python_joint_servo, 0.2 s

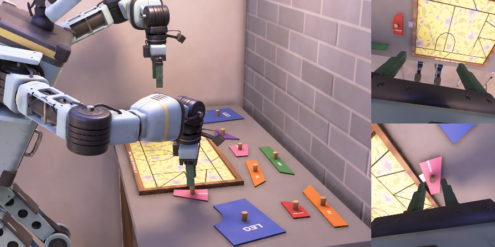R joints 105 60 -84 101 86 -79 55, 519 -322 62, 7 12 -99, -26 -96 -14, 34. L joints 141 21 -97 97 -68 89 -105, 467 52 254, 0 0 -100, 0 -100 0, 110. Torso joints 399. Base. Camera 297 -1672 696, 14 93 -33, 99 -15 0
right.servo_j([1.830, 1.046, -1.471, 1.758, 1.501, -1.373, 0.968])
right.gripper.move(0.034)
left.servo_j([2.462, 0.361, -1.694, 1.701, -1.184, 1.550, -1.830])
left.gripper.move(0.110)
torso.move(0.399)
base.move(0.000, 0.000, 0.000)

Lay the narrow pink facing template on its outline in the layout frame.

right.servo_j([1.796, 1.031, -1.479, 1.740, 1.476, -1.340, 0.968])
